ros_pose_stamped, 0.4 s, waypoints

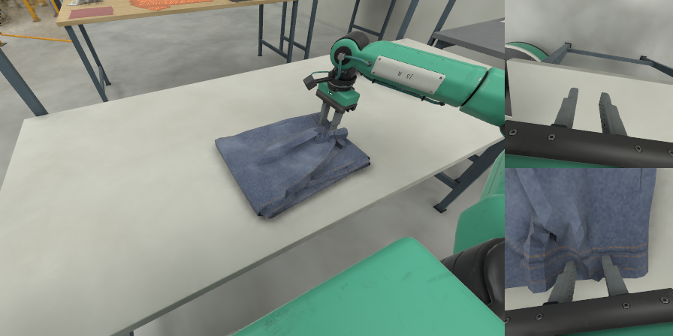R 543 -489 839, 0 1 -100, 100 1 0, 36. L 448 370 935, 5 0 -100, 100 1 5, 30. Base. Head -26 46. Camera 126 -35 1242, 63 -30 -72, -43 -90 0
right_pose: {position: {x: 0.5426, y: -0.4891, z: 0.8389}, orientation: {x: -0.703, y: -0.712, z: -0.004, w: 0.000}}
right_gripper: {position: 0.0362}
left_pose: {position: {x: 0.4477, y: 0.3696, z: 0.9349}, orientation: {x: 0.704, y: 0.710, z: 0.019, w: 0.016}}
left_gripper: {position: 0.0298}
base: {forward: 0.0000, left: 0.0000, turn_left: 0.000}
head: {pan: -0.450, tilt: 0.800}

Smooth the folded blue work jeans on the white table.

right_pose: {position: {x: 0.5425, y: -0.4889, z: 0.8391}, orientation: {x: -0.703, y: -0.711, z: -0.004, w: 0.000}}
right_gripper: {position: 0.0442}
left_pose: {position: {x: 0.4476, y: 0.3694, z: 0.9350}, orientation: {x: 0.704, y: 0.710, z: 0.019, w: 0.016}}
base: {forward: 0.0001, left: 0.0001, turn_left: 0.000}
